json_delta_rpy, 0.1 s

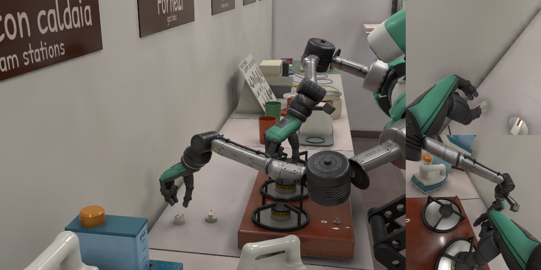R 425 133 162, -1 1 -100, 78 63 0, 46, tips 15 5 124, 14 88 125, 6 43 72, -10 41 63, -22 40 57. L 701 203 67, 0 -1 -100, -95 32 0, 23, tips 15 -27 124, 24 -66 125, 6 -66 126, -10 -40 66, -21 -39 60. Base. Camera 327 1400 644, 23 -93 -29, -97 -23 -3

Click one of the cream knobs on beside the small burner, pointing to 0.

{"right": {"position": {"x": 9.0, "y": -20.1, "z": 3.5}, "rotation": {"roll": 0.0, "pitch": -0.2, "yaw": -1.9}}, "left": {"position": {"x": -0.1, "y": 0.3, "z": -2.7}}}
